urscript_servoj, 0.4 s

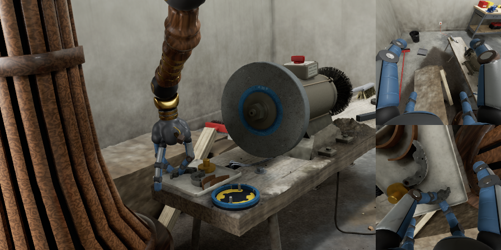R joints -62 -30 20 84 9 -53 -44, 277 -238 23, 7 0 -100, 13 99 1, 9, tips 0 -15 177, 117 0 177, 0 14 177, -116 0 177. L joints 80 31 -74 134 57 -75 128, 641 196 726, 66 -56 -50, -13 -74 66, 195, tips 0 110 179, 110 0 179, 0 -110 179, -110 0 179. Torso joints 418. Base. Camera -843 -719 510, 90 34 -27, 33 -94 -9
servoj([-1.0745, -0.5295, 0.3563, 1.4657, 0.1602, -0.9299, -0.7683]) # right
rq_move(243) # right
set_thumb([0.000, -0.015, 0.177]) # right
set_index([0.117, 0.000, 0.177]) # right
set_middle([0.000, 0.014, 0.177]) # right
set_ring([-0.116, 0.000, 0.177]) # right
servoj([1.4011, 0.5340, -1.2963, 2.3359, 0.9988, -1.3135, 2.2399]) # left
rq_move(0) # left
set_thumb([0.000, 0.110, 0.179]) # left
set_index([0.110, 0.000, 0.179]) # left
set_middle([0.000, -0.110, 0.179]) # left
set_ring([-0.110, 0.000, 0.179]) # left
set_torso([0.418])
set_base([0.000, 0.000, 0.0000])

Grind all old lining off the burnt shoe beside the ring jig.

servoj([-1.0584, -0.5823, 0.3472, 1.5983, 0.1637, -1.0099, -0.7578]) # right
rq_move(255) # right
set_thumb([0.000, 0.001, 0.167]) # right
set_middle([0.000, -0.010, 0.161]) # right
set_base([0.000, 0.000, 0.0004])
